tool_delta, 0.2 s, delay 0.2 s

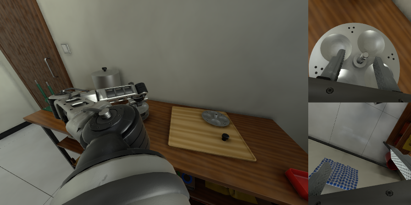R 360 -30 -343, 0 100 0, -31 0 95, 110. L -126 369 596, -28 76 58, 90 0 43, 53. Base. Head 72 31. Camera 485, 0 51 86, 100 0 0

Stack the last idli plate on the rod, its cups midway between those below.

L522504452500499501500 E499500
